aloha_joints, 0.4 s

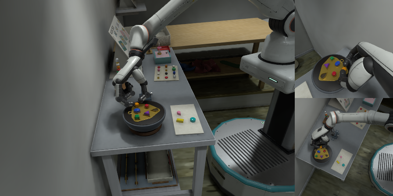R joints 12 49 76 46 52 -66, 797 40 78, -12 51 -85, 98 18 -2, 5, tips 25 47 154, 26 84 156, 9 63 94, -14 59 84, -31 58 76. Torso joints 481. Base. Camera 961 698 540, -25 -80 -54, -94 34 -7
[0.206, 0.848, 1.327, 0.803, 0.909, -1.148, 0.04, 0.025, 0.047, 0.154, 0.026, 0.084, 0.156, 0.009, 0.063, 0.094, -0.014, 0.059, 0.084, -0.031, 0.058, 0.076, 0.481, 0.000, 0.000, 0.000]

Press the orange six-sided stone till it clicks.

[0.210, 0.796, 1.363, 0.743, 0.934, -1.097, 0.09, 0.024, 0.043, 0.154, 0.025, 0.090, 0.156, 0.009, 0.062, 0.101, -0.014, 0.059, 0.089, -0.030, 0.056, 0.082, 0.481, 0.000, 0.000, 0.000]
